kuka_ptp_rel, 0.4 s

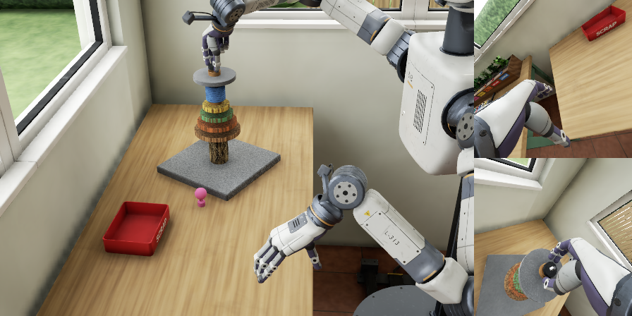R joints 124 42 -115 87 80 -105 111, 594 -351 343, 1 1 -100, 24 -97 0, 40, tips 15 19 124, 24 74 125, 6 74 125, -10 40 66, -22 39 60. L joints 19 46 -3 126 41 -96 27, 492 321 161, 0 0 -100, -100 0 0, 96, tips 15 12 123, 21 -106 124, 4 -106 125, -13 -107 122, -28 -104 102. Torso joints 607. Base. Camera 658 1204 958, -7 -86 -51, -99 10 -3

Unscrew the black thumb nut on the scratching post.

R: PTP_REL {A1 0.93, A2 -14.87, A3 -17.39, A4 -23.61, A5 25.92, A6 -7.59, A7 26.38}
R: GRIP(28.9)
R: SET_thumb({thumb_x 0.0, thumb_y 6.1, thumb_z 0.0})
R: SET_index({index_x 0.0, index_y -7.2, index_z 0.0})
R: SET_middle({middle_x 0.0, middle_y -5.8, middle_z 0.1})
L: PTP_REL {A1 0.13, A2 0.05, A3 0.07, A4 0.07, A5 0.14, A6 -0.17, A7 0.03}
SET_torso({t1 -1.2})
